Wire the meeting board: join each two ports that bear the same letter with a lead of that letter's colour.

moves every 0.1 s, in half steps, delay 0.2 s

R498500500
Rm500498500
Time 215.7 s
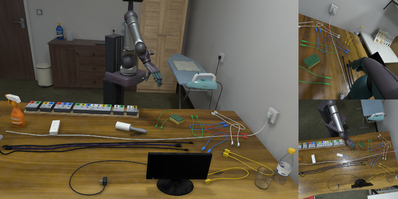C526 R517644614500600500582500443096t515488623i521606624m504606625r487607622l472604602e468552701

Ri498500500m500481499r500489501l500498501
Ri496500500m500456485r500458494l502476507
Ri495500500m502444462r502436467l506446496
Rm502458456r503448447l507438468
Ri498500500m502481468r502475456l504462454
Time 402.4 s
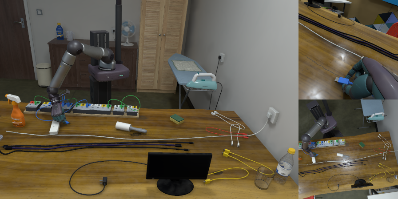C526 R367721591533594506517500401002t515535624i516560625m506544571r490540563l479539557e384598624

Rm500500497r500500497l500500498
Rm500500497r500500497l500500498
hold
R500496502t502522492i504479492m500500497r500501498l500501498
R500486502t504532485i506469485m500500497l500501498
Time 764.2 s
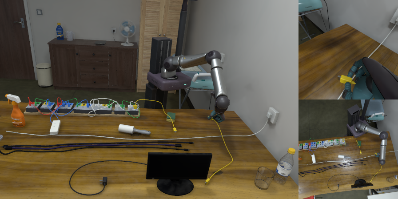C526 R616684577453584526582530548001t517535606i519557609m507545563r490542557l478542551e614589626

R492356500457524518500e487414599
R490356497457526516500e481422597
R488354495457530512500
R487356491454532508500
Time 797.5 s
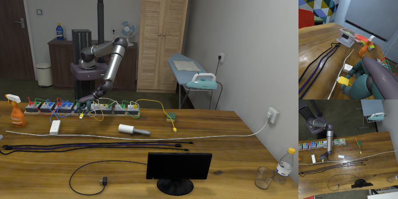C526 R398685571478596483404476490006t519532624i515561625m507545563r490543555l478542551e453589654

R372488581549510513500
R372494581549510509500e449478453
R372498583548510507500
R372502583548510503500
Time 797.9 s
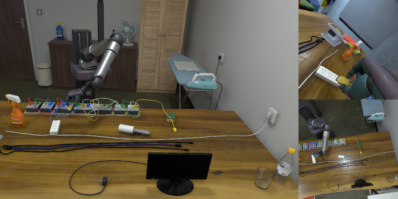C526 R378683585470595509405471487006t519533624i515562625m507545563r490543555l478542551e445584647

R370504585548510501500t500533485i507466483
R370504583550512497500
R368506583550512493500t499530487i506469485
R368510583549514489500t501533484i507466482
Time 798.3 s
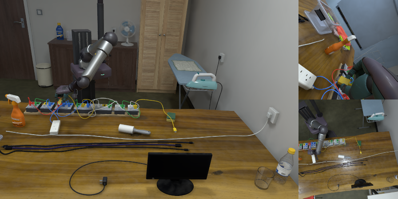C526 R355683601469587538405473485006t519533624i515562625m507545563r490543555l478542551e435583637

R370516585549514487500t500526489i505472487
R372528583551514483500t499520493i504478492m500500499e382532422
R378544579551516479500t498514495i502483494e372550421
R401570561541514480500
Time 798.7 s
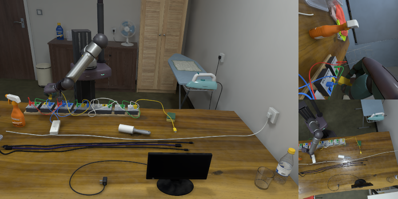C526 R333684616479572566402484486006t518532624i516562625m507545563r490543555l478542551e417587624

R432588544529510484500t500515495i502483494
R465582524516506491500t501517494i503481493m500500501
R485558513508502496500t502521493i504478491
R496530504t502524491i505475489
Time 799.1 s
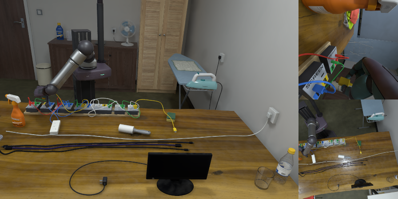C526 R317696627492556583400498492007t516532624i515562625m507545562r490543555l478542551e400600612

Rt501518495i503482494
R500502502498500500500t501516495i503484494
hold
Ri503483494
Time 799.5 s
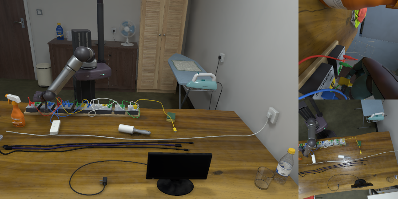C526 R316702628494554584400500492007t516532624i515562625m507545563r490543555l478542551e399603611

hold
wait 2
R502500504
hold
hold
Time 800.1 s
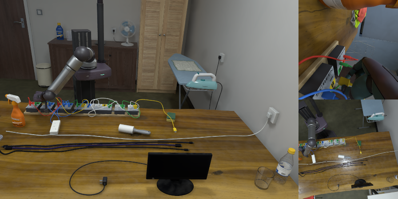C526 R316702628494554584400500493007t516532624i516562625m507545563r490543555l478542551e399603611

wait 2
R502506502
R502512502502498502500
R502516502
R502518502
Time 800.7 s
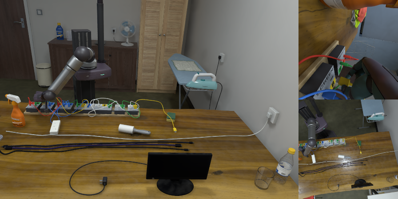C526 R316703628493554584400500492007t516532624i516562625m507545563r490543555l478542551e399604611

R500516502500498500500
R500514502
R500508502
R500506502
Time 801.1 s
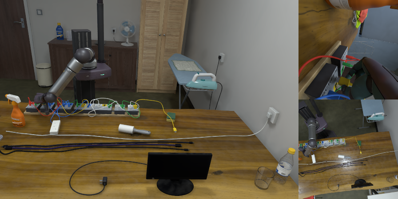C526 R316706628492554584400499491007t516532624i516562625m507545563r490543555l478542551e399607610

R502506502t501519494i503481493
R502508502t502522492i504478491
Rt503525490i505474489
Rt504529488i505471487
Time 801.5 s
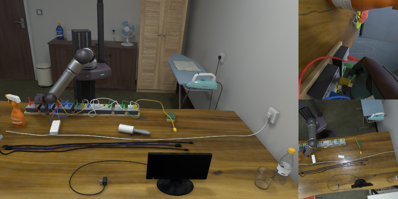C526 R316706628492553584400499491007t515532624i515562625m507545563r490543555l478542551e399608610

Rt505532486i506468485
Rt505534484i507465483
hold
Rt505534484i507465482
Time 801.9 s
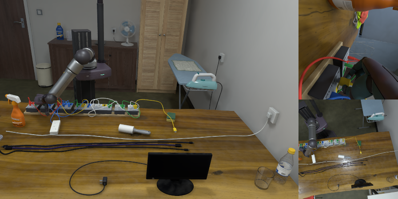C526 R316707628492553584400499491006t514533624i516562625m507545563r490543555l478542551e399608610

Rt506534484
R502502504500502498500
R504504504
R506504504
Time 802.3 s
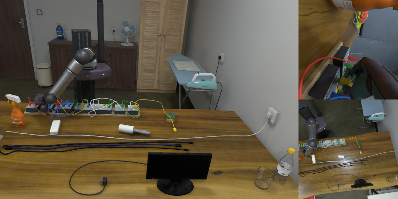C526 R316707628492553584400499491006t513533624i515562625m507545563r490543555l478542551e399608610

R506506504500502500500
R502508504
R498508504
hold
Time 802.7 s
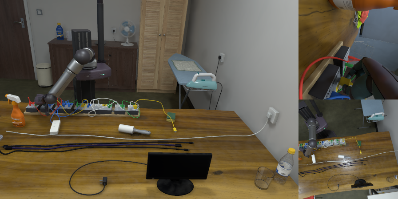C526 R317707628493553584400499492005t514534624i515563625m507545563r490543555l478542551e399608610

R502508504
R504508504
hold
hold
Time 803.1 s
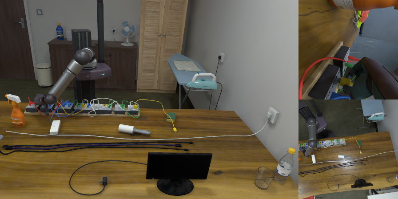C526 R316707628493553585400499492005t512534623i515563625m507545563r490543555l478542551e399609610

R506510504
R508512504498502498500
R508514504
R508516506
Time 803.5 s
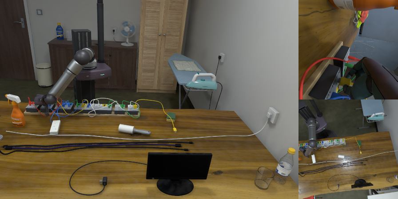C526 R317707628493553585400499492005t512534623i515563626m507545563r490543555l478542551e399609610

R506518506
R504516506
R504516506
R504516506
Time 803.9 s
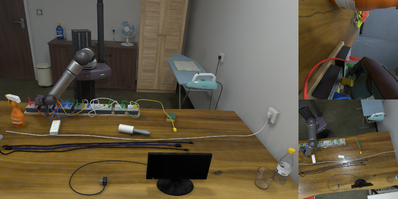C526 R317709628493553584400499493005t509535623i515563626m507545563r490543555l478542551e399610609

R506516506
hold
hold
R504506506t510529488i506466484m500499501r500499501l500500501
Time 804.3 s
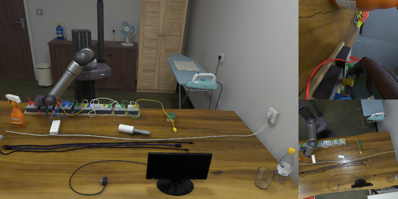C526 R317709627493553584400498493004t508535622i515564626m507545563r490543555l478542551e399610609

R500500504t509514496i504480493m500499505r500498504l501498502
R500500504t507497501i500498499m499499508r500498508l501499505
R500500504496500498500t506490502i499504500m499499509r500499506l501498505
R500492506484500497500t506490501i498505499r500499503
R496480508470498496500t504491501i499505500r500500502
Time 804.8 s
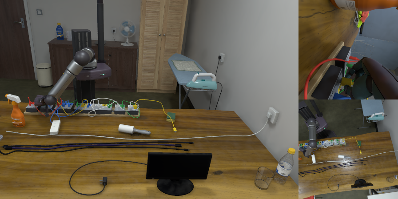C526 R317709628494553584400499493007t511533623i516565626m506544569r490541561l479541554e398610609

R495470510458498494500t502496500i500502500m500500502r500500502l500500502
R495468512454498494500t499499500l500500502
R497468514452500495500i500499500r500500502
R497470512456500494500l500500501
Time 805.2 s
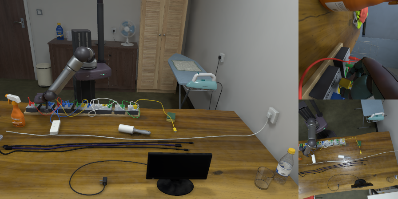C526 R316706628495568573400500492017t517524624i515569626m506543574r490541564l479540557e399598613

R497478510468500496500r500499501l500500501
Rt499501500
hold
R500500500
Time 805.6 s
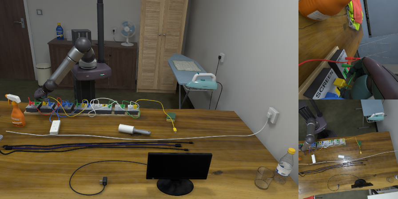C526 R316702629497584555400501492016t515524624i515569626m506543574r490541566l478540559e399588617

hold
hold
hold
R506498502t500504500i500495500
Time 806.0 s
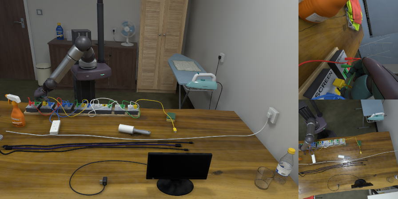C526 R316702629497584554400501492016t515525624i515569626m506543574r490540566l478540559e399588617

R512498499
R512498499t500504500i500494500
Rt500504500i500494500
R502498502t500503500i501494500
Rt500503500i501494500
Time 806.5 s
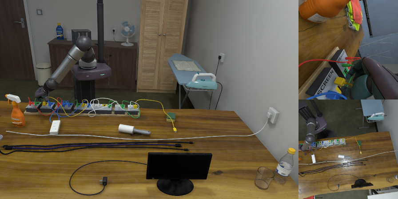C526 R317702629497584554400501492006t515531624i515561626m506543574r490540566l478540559e401588617

Rt500504500i501494500
Ri500497500
Rt500501500i500496499
Rt501509497i502488496m500500499r500500499l501500499
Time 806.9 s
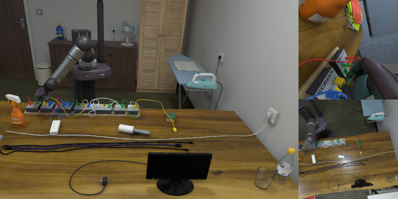C526 R317702629497584554400501492002t515534625i516558626m506543574r490540566l478540559e401588618

Rt501510497i502487496m500500497r500500497l501500498
Rt501510497i502489496
R496504504t501511497i502488496m500500497r500500497l500500498
R492506504t501512496i502487495m500500497r500500497l500500498
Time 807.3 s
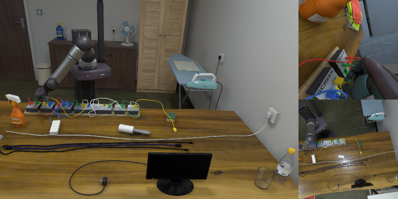C526 R317702629497584554400501492000t515535624i516554626m506543572r490540563l479540557e401588618

R494510504t501513496i503486495m500500497l500500498
R498514504t502514496i503484494m500500497r500500497l500500498
R502516504t502514495i503483493m500500497r500501498l500501498
R504520504t502515495i502481492m500500497r500501498l500501498
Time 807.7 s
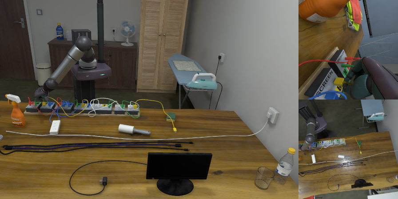C526 R316702629496584554400501492000t515538623i517554626m506543568r491540560l479540555e400588617

R504522504t503516494i504480491r499501498l500501498
R504524502t503517494i502478491m500501498l500501498
R506522502
Rt506517494i504478491m500501498r500501498
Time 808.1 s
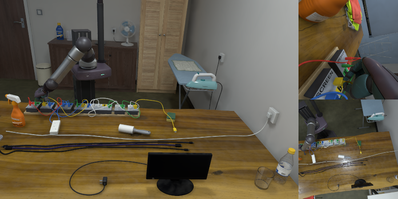C526 R316704629496584554400500492000t511539623i516554626m506544565r490541558l478541553e400590616

hold
hold
R502508502t505515495i503480492r500501500
R500500502t505505498i501492496m500501503r500498502l500500501
R500494500t504494501i499506499m500498508r500499505l501498506
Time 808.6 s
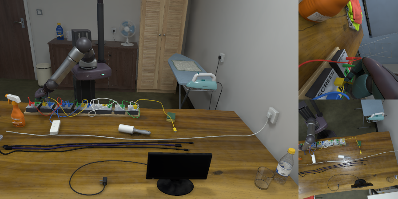C526 R316704629496584554400500492000t511539623i516554626m506545563r490542556l478541552e400590616

R500488494t503490501i498512499m500499507r500499508l500498504e492484506
R501472486t503490501i498512499m500499507r500500507l500499503e493472514
R501458480i499509500m500499503l500500502e495462518
R503448476t500498500i499503500m500500502r500500502e499458524
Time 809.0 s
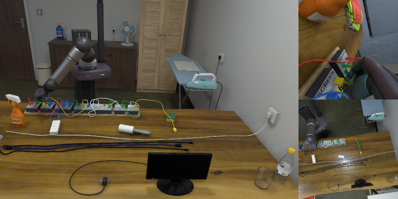C526 R316702628497584554400501492005t515532624i516561625m506544571r490540563l478540556e400588617

R502444472i500500501m500500502e501458524
R502448472l500500502e501464524
R501454476m500500501e501470520
R501470486e501482512
